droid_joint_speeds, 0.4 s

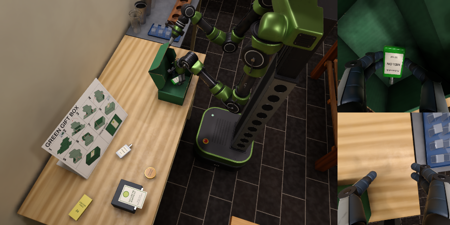R joints -7 12 116 34 -100 106, 569 -114 992, 35 -7 -93, -3 -100 6, 75, tips 0 -47 145, 12 45 147, -12 46 147. L joints -16 -7 124 10 -78 156, 454 106 904, 6 9 -99, 78 -63 -1, 41, tips 0 29 145, 12 -29 147, -12 -29 147. Torso joints 638. Base. Camera 228 1054 2089, 14 -50 -85, -95 -31 3

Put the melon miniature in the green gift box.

[0.00, 0.00, 0.00, 0.00, 0.00, 0.00, 0.40, 0.000, 0.000, 0.000, 0.000, 0.000, 0.000, 0.000, 0.000, 0.000, 0.00, -0.03, -0.07, 0.00, 0.10, -0.01, 0.80, 0.000, 0.000, 0.000, 0.000, 0.000, 0.000, 0.000, 0.000, 0.000, 0.000, 0.000, 0.000, 0.000]
